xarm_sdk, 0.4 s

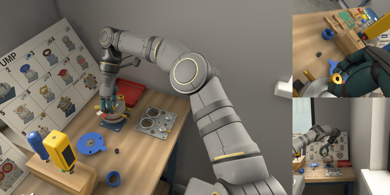R 479 -204 107, 0 0 -100, -14 99 0, 16, tips 13 24 105, 20 53 106, 5 53 105. Base. Camera 143 204 638, 33 -64 -69, -90 -43 -3
arm.set_servo_cartesian([478.9, -203.7, 107.4, -179.9, -0.3, -172.2])
arm.set_gripper_position(169)
arm.move_thumb(13.2, 24.4, 104.5)
arm.move_index(20.2, 53.2, 105.6)
arm.move_middle(5.4, 52.8, 105.2)
base.move(0.0, 0.0, 0.0)

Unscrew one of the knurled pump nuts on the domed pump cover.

arm.set_servo_cartesian([478.8, -204.2, 109.2, -180.0, -0.3, -230.1])
arm.set_gripper_position(217)
arm.move_thumb(13.2, 22.8, 104.5)
arm.move_index(20.2, 56.0, 105.7)
arm.move_middle(5.5, 54.9, 105.3)
